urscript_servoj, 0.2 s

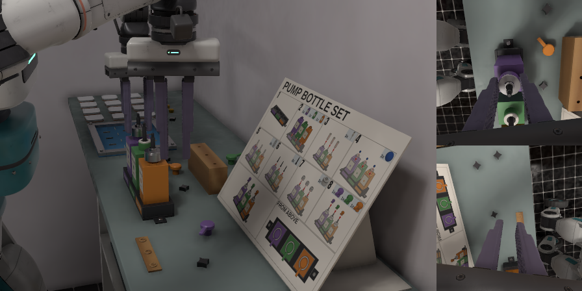R joints 129 65 -107 110 -69 102 -37, 390 -320 229, 0 0 -100, -99 14 0, 21. L joints 109 32 -97 119 -74 85 9, 351 91 142, 0 0 -100, 97 23 0, 35. Torso joints 327. Base. Camera 307 -1092 509, 18 93 -33, 98 -18 2
servoj([2.2473, 1.1306, -1.8714, 1.9224, -1.1996, 1.7719, -0.6477]) # right
rq_move(213) # right
servoj([1.9070, 0.5588, -1.6916, 2.0786, -1.2898, 1.4852, 0.1560]) # left
rq_move(186) # left
set_torso([0.327])
set_base([0.000, 0.000, 0.0000])

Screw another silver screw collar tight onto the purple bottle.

servoj([2.2473, 1.1303, -1.8712, 1.9214, -1.1993, 1.7724, -0.6483]) # right
servoj([1.8601, 0.5614, -1.6473, 2.0797, -1.3158, 1.5209, -0.3017]) # left
rq_move(208) # left
set_base([0.000, 0.000, -0.0001])
